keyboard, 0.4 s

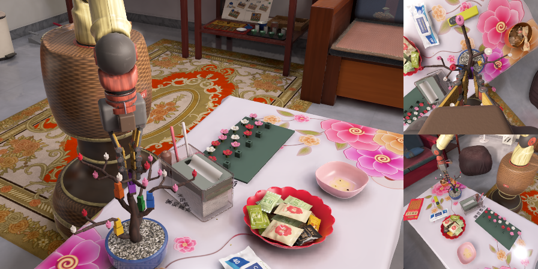R -170 566 795, 0 100 1, -93 1 -36, 12. Base. Camera 855, -1 51 86, 100 1 0

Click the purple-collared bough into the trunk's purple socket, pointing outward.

> a1 f21 w2 x12
